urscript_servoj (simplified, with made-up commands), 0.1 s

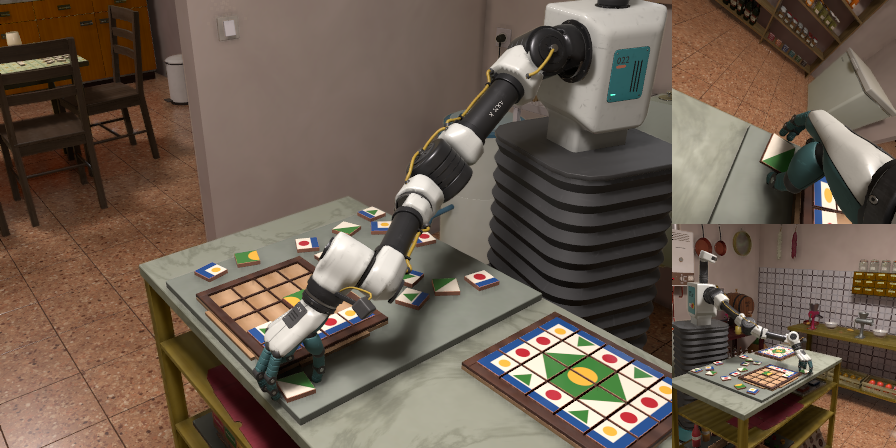R joints 26 53 38 17 -55 54, 337 -803 31, 0 0 -100, 13 -99 0, 61, tips 15 9 125, 24 85 126, 6 85 125, -10 40 66, -22 39 60. Torso joints 369. Base. Camera 1192 -987 751, -86 26 -45, 31 95 -3
servoj([0.4567, 0.9266, 0.6579, 0.3036, -0.9531, 0.9508])
rq_move(94)
set_thumb([0.015, 0.009, 0.125])
set_index([0.024, 0.085, 0.126])
set_middle([0.006, 0.085, 0.125])
set_ring([-0.010, 0.040, 0.066])
set_little([-0.022, 0.039, 0.060])
set_torso([0.369])
set_base([0.000, 0.000, 0.0000])

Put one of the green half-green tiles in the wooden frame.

servoj([0.4462, 0.9284, 0.6660, 0.3067, -0.9530, 0.9566])
rq_move(96)
set_middle([0.006, 0.085, 0.126])
set_little([-0.021, 0.039, 0.059])
set_base([0.000, 0.000, 0.0005])
